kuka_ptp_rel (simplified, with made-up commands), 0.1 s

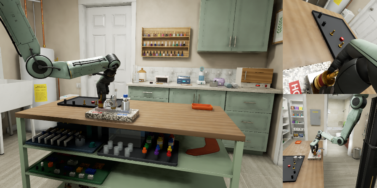R joints 37 14 87 38 -98 -81, 523 -177 915, 0 1 -100, 64 77 0, 21, tips 20 29 149, 20 84 150, 8 54 76, -13 52 67. Torso joints 786. Base. Camera -400 -786 1143, 92 35 -17, 36 -93 2

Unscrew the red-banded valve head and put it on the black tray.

PTP_REL {A1 -0.44, A2 -2.56, A3 3.34, A4 -2.11, A5 4.29, A6 7.77}
GRIP(26.5)
SET_middle({middle_x 0.0, middle_y -1.0, middle_z 3.1})
